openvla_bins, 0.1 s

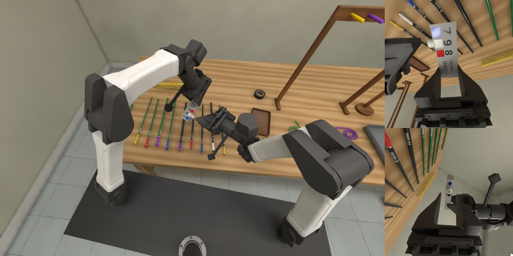R 30 -26 654, -73 -52 44, -33 -30 -90, 36. L 12 -110 676, 35 24 90, -76 -49 43, 39. Camera 1492, 0 -53 -85

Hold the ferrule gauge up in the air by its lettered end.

128 128 128 128 128 128 121 128 128 128 128 128 128 100
